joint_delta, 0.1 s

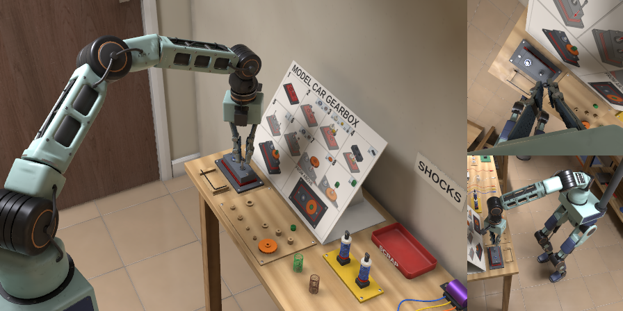R joints -30 59 -43 67 38 69 127, 650 85 93, -1 -1 -100, 64 -76 0, 12. Torso joints 362. Base. Camera -190 -873 1104, 50 60 -62, 76 -65 -1

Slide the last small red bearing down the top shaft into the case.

R504525509459507506522497 B500500500
